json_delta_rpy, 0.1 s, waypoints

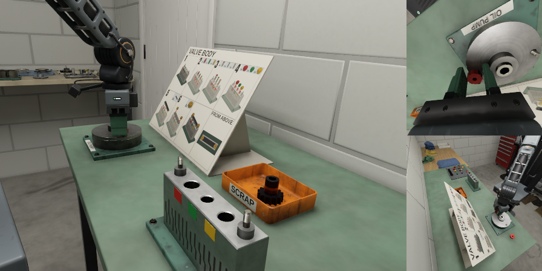R 444 174 67, 0 0 -100, 41 91 0, 34. Camera 154 -492 297, 62 72 -33, 77 -64 4

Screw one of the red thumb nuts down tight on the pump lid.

{"arm": {"position": {"x": -1.2, "y": -4.6, "z": 0.3}, "rotation": {"roll": 0.0, "pitch": 0.0, "yaw": 39.2}}}
